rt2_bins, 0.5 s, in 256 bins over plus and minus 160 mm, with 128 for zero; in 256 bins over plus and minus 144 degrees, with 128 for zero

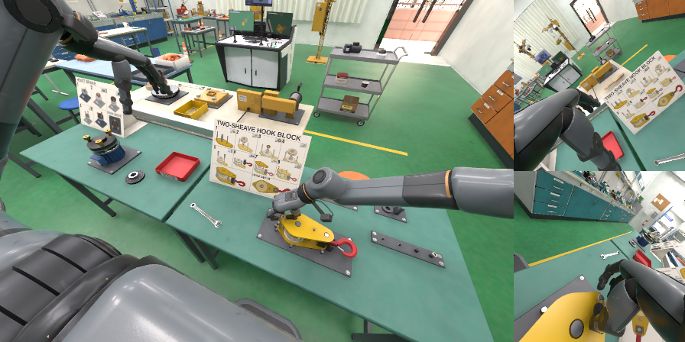R 432 65 869, -1 0 -100, -29 96 0, 12, tips 17 27 107, 26 67 109, 6 43 74, -13 40 66. L 405 451 1247, 0 0 -100, -100 0 0, 96, tips 17 13 122, 29 -106 123, 6 -107 125, -18 -107 121. Base. Camera 123 31 1437, 63 27 -73, 40 -92 0

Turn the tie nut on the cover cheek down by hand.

0 125 128 129 128 128 180 223 128 128 128 128 128 128 128 128 128 128 128 128 128 128 128 128 128 128 0 128 128 128 128 128 128 128 128 128 128 128 128 128 128 128
